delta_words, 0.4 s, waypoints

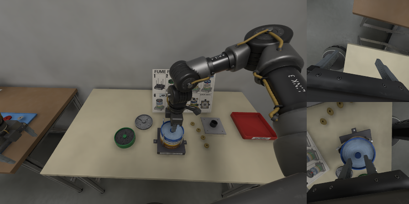R 98 504 353, 0 100 0, -4 0 -100, 36. L -563 507 244, 0 100 0, 5 0 100, 110. Base. Camera 1519, 0 69 72, 100 0 0

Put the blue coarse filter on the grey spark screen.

R left 1 down 32 near 1 tipaway 0 L right 0 B500500500
